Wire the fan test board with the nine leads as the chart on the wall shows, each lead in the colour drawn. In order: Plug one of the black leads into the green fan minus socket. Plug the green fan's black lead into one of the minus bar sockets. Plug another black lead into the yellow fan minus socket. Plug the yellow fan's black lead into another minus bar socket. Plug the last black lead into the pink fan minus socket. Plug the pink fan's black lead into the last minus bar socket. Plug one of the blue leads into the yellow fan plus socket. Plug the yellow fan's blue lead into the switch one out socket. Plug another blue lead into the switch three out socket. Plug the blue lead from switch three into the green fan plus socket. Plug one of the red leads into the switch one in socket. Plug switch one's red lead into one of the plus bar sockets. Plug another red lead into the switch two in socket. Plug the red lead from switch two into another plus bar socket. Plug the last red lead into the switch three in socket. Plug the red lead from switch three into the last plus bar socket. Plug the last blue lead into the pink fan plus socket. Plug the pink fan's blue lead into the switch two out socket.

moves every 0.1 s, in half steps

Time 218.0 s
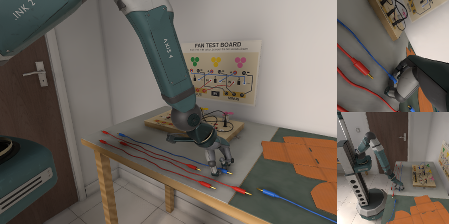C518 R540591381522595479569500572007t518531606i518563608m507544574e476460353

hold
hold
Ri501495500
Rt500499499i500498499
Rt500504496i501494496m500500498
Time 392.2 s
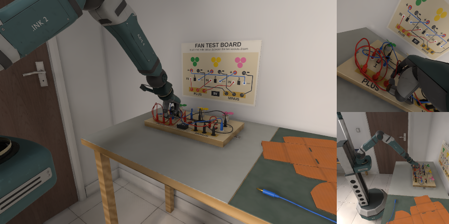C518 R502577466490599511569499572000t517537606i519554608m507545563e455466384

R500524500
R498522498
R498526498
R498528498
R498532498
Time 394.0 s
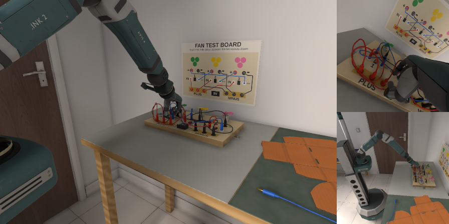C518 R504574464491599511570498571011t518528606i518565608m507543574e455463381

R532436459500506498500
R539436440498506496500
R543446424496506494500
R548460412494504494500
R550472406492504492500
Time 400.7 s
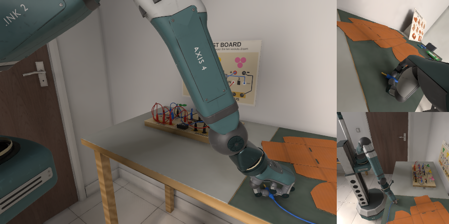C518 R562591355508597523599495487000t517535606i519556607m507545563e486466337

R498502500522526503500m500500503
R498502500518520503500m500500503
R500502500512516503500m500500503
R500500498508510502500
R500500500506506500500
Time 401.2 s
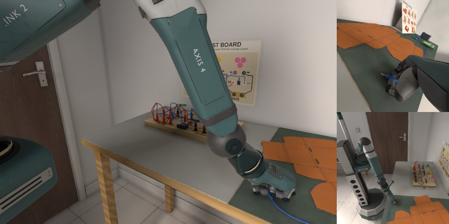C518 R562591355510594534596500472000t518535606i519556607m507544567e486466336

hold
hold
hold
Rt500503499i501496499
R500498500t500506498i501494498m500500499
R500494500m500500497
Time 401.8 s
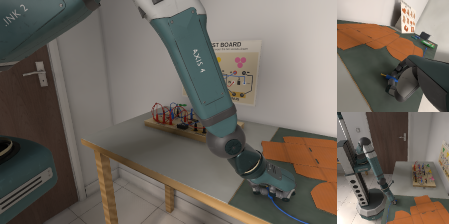C518 R562591355511593534596500471000t518535606i519556608m507544567e486466336

R500488500i501494497
R500478498t501506497m500500497
R500470498
R500462500m500501499
R500458500500500502500
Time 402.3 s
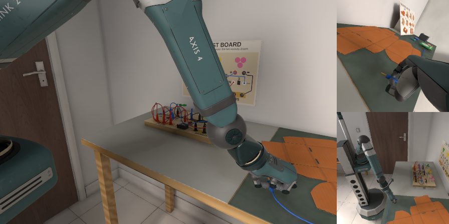C518 R562585355511593534596500471000t518536606i519556608m507545563e482462336

R500472500
R500490500
hold
hold
hold
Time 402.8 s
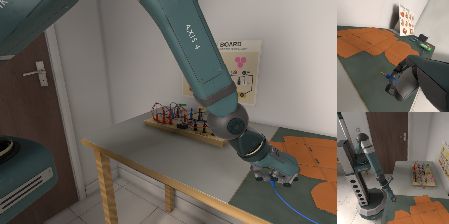C518 R562581355510593534596500471000t518536606i519556608m507545563e481460335

hold
hold
hold
hold
R481494515500496500500
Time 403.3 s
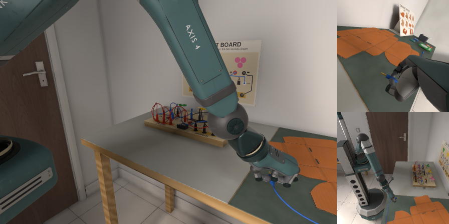C518 R562581355510593534596500471000t518536606i519556608m507545563e481460335

R463488532500492500500
R442482553500488500500
R429482565500484500500
R421486575500482500500
R417492576500480500500t500507497i501492495
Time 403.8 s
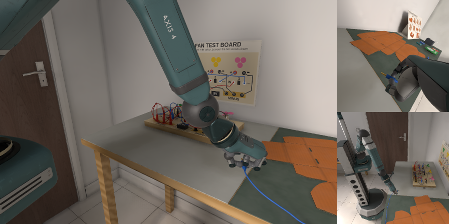C518 R549578367507594535598500481000t518536606i519556608m507545563e473453341

R416496578500480500500t501509496i502491494
R418496578500478500500t500510495i502489493
R416496580500478500500t501512494i503488493
R414496580500476502500t501513493i501487491
R416496580502476502500t502514492
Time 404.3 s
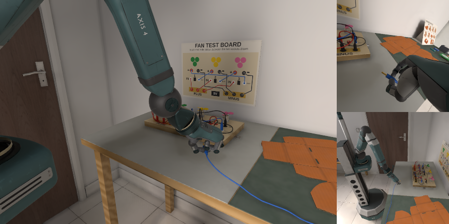C518 R525577388499594535600500502000t518536606i519555608m507545563e464449349

R416496580502476500500t502513493i503487491
R416496578502474500500m500500499
R414496578500474502500
R414496580500474502500
R414496580500474500500
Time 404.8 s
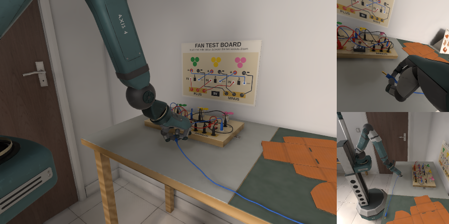C518 R504576407491594534597500525000t518536606i519555608m507545562e455446358

R414496580502472500500
R414496580500472500500
R416494582500472500500
R422490585500470498500
R440484581498468492500
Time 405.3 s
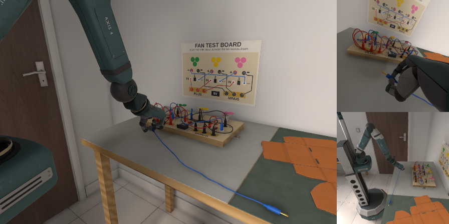C518 R485575426484594531589500546000t518536606i519555608m507545562e446446366

R463478576497466486500
R493474564495468480500
R518470551493472478500
R542468536491476474500
R559466527491478472500
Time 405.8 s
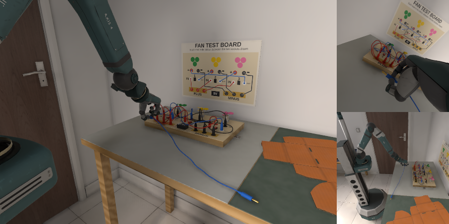C518 R484567442494598521570489571000t518536606i519555608m507545562e443446368

R569466517491478470500
R573466515491480470500
R576468511489480470500
R576468511489480470500
R576474511487482469500
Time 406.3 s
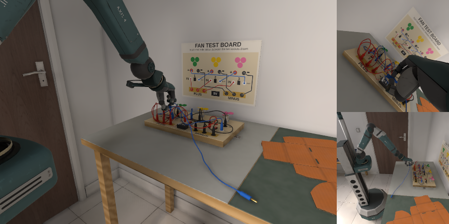C518 R503559446518597513551479584000t518536606i519555608m507545562e447447367

R574478511487482469500
R574484511487482469500
R573488513487482469500
R573494513485482469500
R572498511485482469500
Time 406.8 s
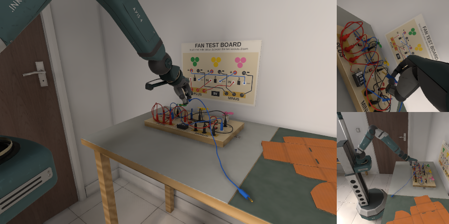C518 R523555449543590506530480593000t518536606i519555608m507545562e454452369

R572500511485482469500
R572500511483482469500
R570500511483482469500
R570500511483484469500
R570504511483484469500
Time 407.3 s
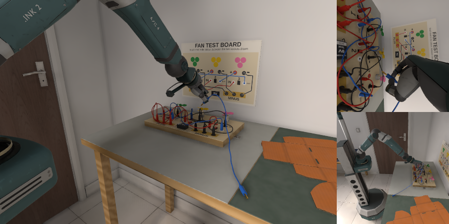C518 R543554452565576502510489599000t518536606i519555608m507545562e461460373

R567512513483484471500
R558538511485488475500
R544564506489490479500
R524582503495494488500
R508582504
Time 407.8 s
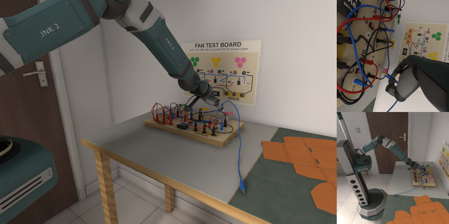C518 R556566455578562501499500600000t518536606i519555608m507545562e470473378

R499560516500498500500
R497536530500496500500t501514492
R496516536
R497508530500496500500
R497502520
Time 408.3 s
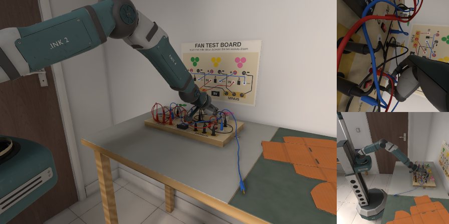C518 R556575461579562503496500600000t518536606i519555608m507545562e472483382

hold
hold
R500498502
hold
hold
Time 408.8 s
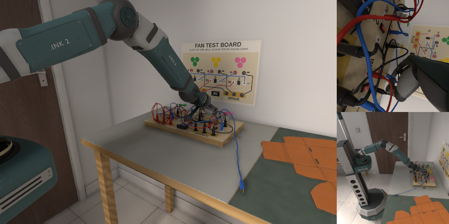C518 R556575462579562503496500600000t518536606i519555608m507545562e472483383

hold
hold
hold
R502504494
R504506492
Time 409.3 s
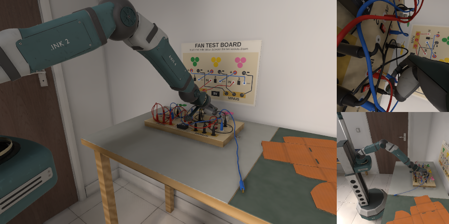C518 R556575462579562503496500600000t518536606i519555608m507545562e472483383

R504508494
R502508498
R500508498500500500500
R500506498
R500506500
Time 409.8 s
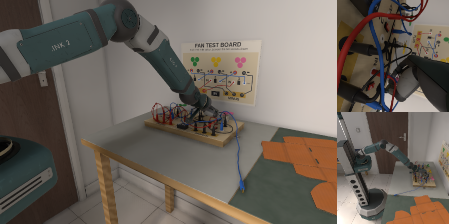C518 R557577461579562503496500600000t518536606i519555608m507545562e472484383

R500506500
hold
hold
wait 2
R500500500
R500498500
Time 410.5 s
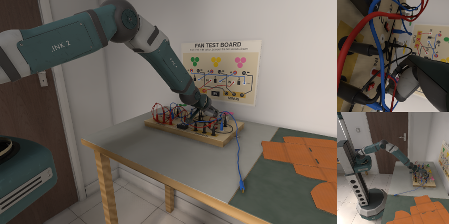C518 R557577461579562503496500600000t518536606i519555608m507545562e472484383

hold
R502500500
R504504500
R502506500
hold
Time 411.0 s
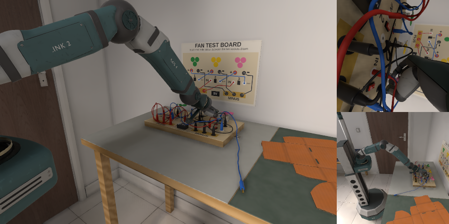C518 R557577462579562503496500600000t518536606i519555608m507545562e472485383

R500502498
hold
hold
R496502500
R492502500
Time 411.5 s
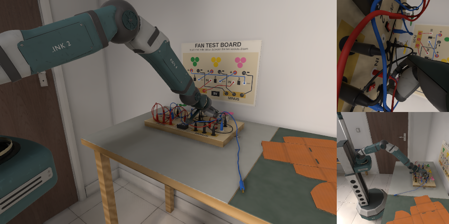C518 R557578461579562503496500600000t518536606i519555608m507545562e472485383

R490502500
R490502500
R490504500500498500500
R488504501
R488504501
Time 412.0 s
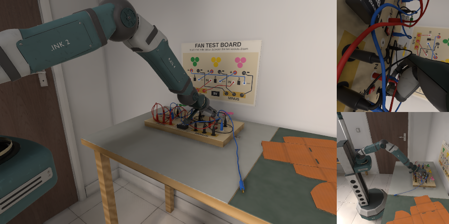C518 R555577462579562504495500600000t517536606i519556608m507545562e472484383

R490504500
R490504500
R490506500
R494508500498502508500
R500508498497506516500
